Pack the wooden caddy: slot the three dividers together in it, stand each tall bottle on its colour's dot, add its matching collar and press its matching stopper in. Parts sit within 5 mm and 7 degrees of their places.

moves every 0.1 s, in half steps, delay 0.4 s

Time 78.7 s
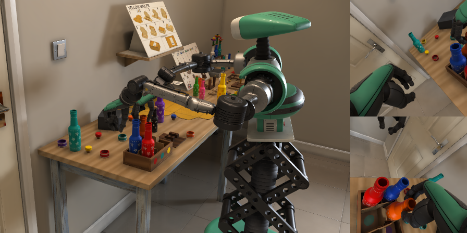C522 R475660643500600497407499464023t515528624i524566625m506565625r489542556l478542551e540614728 L455645586499600500584501445013t515467624i524439625m506439625r490460566l479460559e550606535

Rt500499500i500501500m500501500
Rt500499500i500502500m500502500
Rt500499500i500503500m500503500
R500496500t500498500i500503500m500503500
R500472500t500492500i500508500m500509500r500500503l501498502
R503448503t500489500i500510500m500511500r500499504l500499503
R510442516t500491500r500498507l501498505
R519452534l500499504e509474533
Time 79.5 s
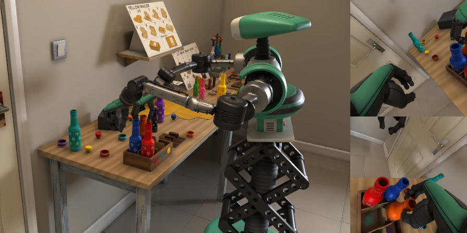C522 R475660643500600497407499464029t515525624i524570625m506569626r489542556l478542551e540614728 L455645586499600500584501445013t515467624i524439625m506439625r490460566l479460559e550606535

R536464568500502500500r500500504e526480567
R552472600500504500500r500500502l500500502e544488594
R565482621501506499500r500500502e562496610
R570488630501506499500l501500502e578498611
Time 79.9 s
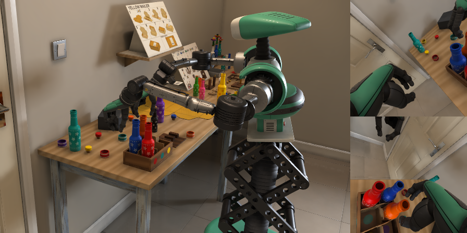C522 R477650646500600497407499464050t515515624i524579625m506579626r490541562l478540556e541609731 L455645586499600500584501445013t515467624i524439625m506439625r490460566l479460559e550606535

R573492630500506497500r500500502e593500610
R572494631500508497500e606500603
R573496633500510497500e619500594
R573498633501512499500e630498582
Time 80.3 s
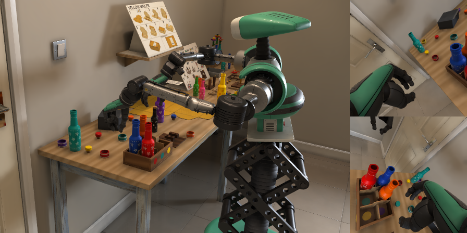C522 R488646668499600497405498468050t515514624i524579625m506580626r490541565l478540558e553608752 L455645586499600500584501445013t515467624i524439625m506439625r490460566l479460559e550606535

R573498633501514499500e641494567
R573500633500514497500
R573500633500516497500
R575502631500518497500
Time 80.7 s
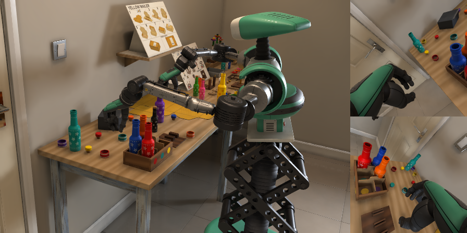C522 R503645695498600498403498474051t515514624i524579625m506580626r490541566l479540559e576608771 L455645586499600500584501445013t515467624i524439625m506439625r490460566l479460559e550607535

R572502631501520499500
R572502631501522499500
R572502631500522497500e645490471
R573502630500522497500
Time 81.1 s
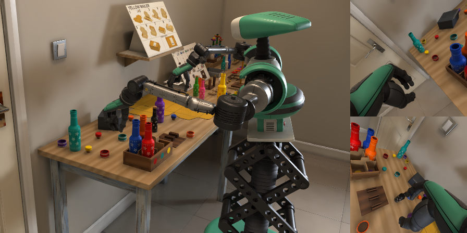C522 R516645718499600498401498483051t515514624i524579625m506580626r490541566l479540559e600607779 L455645586499600500584501445013t515467624i524439625m506439625r490460566l479460559e550606535

R572504631501522499500
R572504631501522499500
R570504630500522500500e580498450
R572506628500520500500e560504456
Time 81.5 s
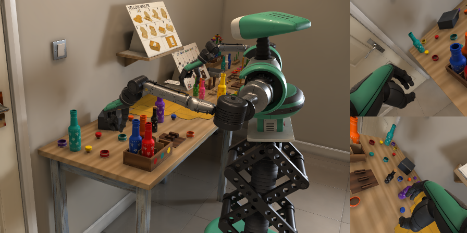C522 R532645747499600499400499500051t515514624i524579625m506580626r490541566l479540559e637604774 L455645586499600500584501445013t515467624i524439625m506439625r490460566l479460559e550606535

R570506630501518499500e550504462
R570506630501516499500e536504471
R570506630501514499500e523508481
R570506630500514500500e511510489
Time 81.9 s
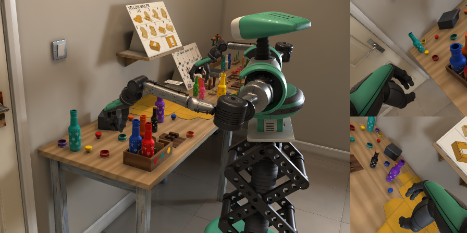C522 R544646770498600499401499513051t515514624i524579625m506580626r490541566l479540559e652602766 L455645586499600500584501445013t515467624i524439625m506439625r490460566l479460559e550606535

R570506630500512500500e503510497
R572508628501510499500e494512506
R570506630501508499500
R570506630
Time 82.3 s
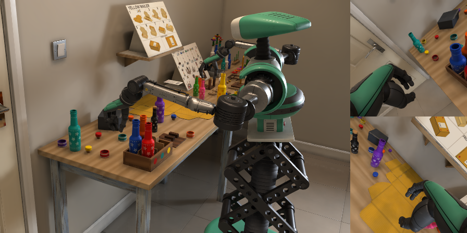C522 R561647800498600500403498525051t515514624i524579625m506580626r490541566l479540559e660604759 L455645586499600500584501445013t515467624i524439625m506439625r490460566l479460559e550606535

R569506625501504499500
R563504617503504500500
R550504594503504500500
R536502568
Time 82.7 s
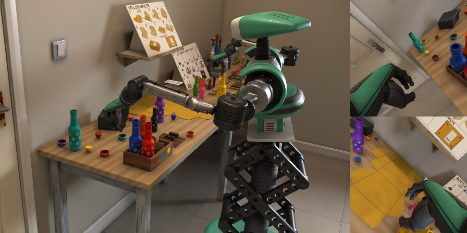C522 R575648827498600500405499531051t515514624i524579625m506580626r490541566l479540559e657607762 L455645586499600500584501445013t515467624i524439625m506439625r490460566l479460559e550606535

R518500536
hold
hold
hold
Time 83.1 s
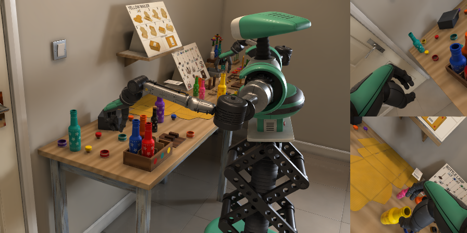C522 R586649846498600500406498533051t515514624i524579625m506580626r490541566l479540559e649607768 L455645586499600500584501445013t515467624i524439625m506439625r490460566l479460559e550606535

R500500500
R500502500t500503500i500497500m500497500
R500516500t500505500i500495500m500495500
R497532500m500495500
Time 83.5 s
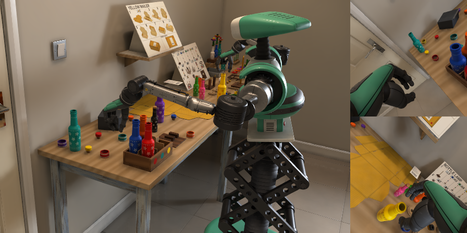C522 R587649848498600501406498533051t515514624i524579625m506580626r490541566l479540559e649607768 L455645586499600500584501445013t515467624i524439625m506439625r490460566l479460559e550606535

R499544501t500505500i500495500m501495500
R499548501t500504500i500495500m501495500
R500540500t500504500i500495500m500494500
R499526499t500504500i500495500m500494500
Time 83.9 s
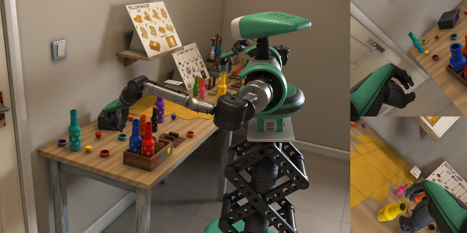C522 R587653848499600501406498533043t515518624i524575625m506575626r490541566l479540559e649608768 L455645586499600500584501445013t515467624i524439625m506439625r490460566l479460559e550606535

R500512500t500504500i500495500m500494500
Rt500505500i500495500m500494500
Rt500505500i500495500m500494500
Rt500501500i499500500m500499500
